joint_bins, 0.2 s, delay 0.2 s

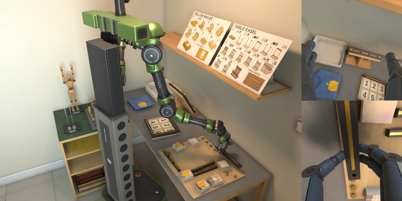R joints 48 7 67 32 -44 126, 423 -536 71, 0 -1 -100, -98 20 0, 20, tips 0 -18 144, 12 19 146, -12 19 146. L joints 44 8 140 86 -112 83, 475 322 581, 81 -18 -55, -14 -98 11, 126, tips 0 75 145, 12 -74 147, -12 -74 147. Torso joints 810. Base. Camera -790 -1274 1268, 54 67 -50, 77 -64 -3

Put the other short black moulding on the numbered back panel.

107 108 155 125 121 131 10 128 128 128 128 128 128 128 128 128 128 128 128 128 128 128 255 128 128 128 128 128 128 128 128 128 128 128 128 128
